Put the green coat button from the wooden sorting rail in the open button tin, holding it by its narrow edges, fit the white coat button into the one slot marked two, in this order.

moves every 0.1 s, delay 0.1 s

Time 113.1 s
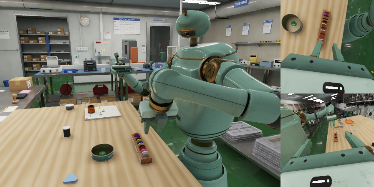C514 R481533501536507407407499464110e510575580 L511565395488588547597501523035e586535357

L506491499
hold
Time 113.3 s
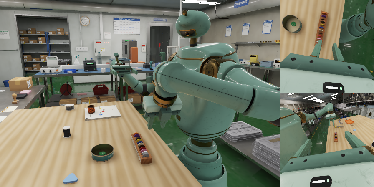C514 R481533501536507407407499464110e510575580 L513562394488587547597501523035e588533357

hold
hold
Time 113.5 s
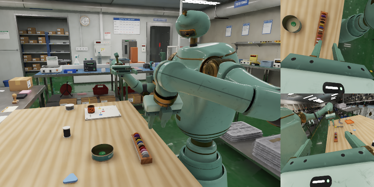C514 R481533501536507407407499464110e510575580 L513562394489587547597500523035e589534357

hold
hold
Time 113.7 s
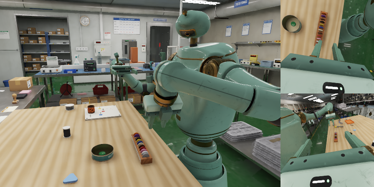C514 R481533501536507407407499464110e510575580 L513562394489587547597500523035e589533357

hold
hold
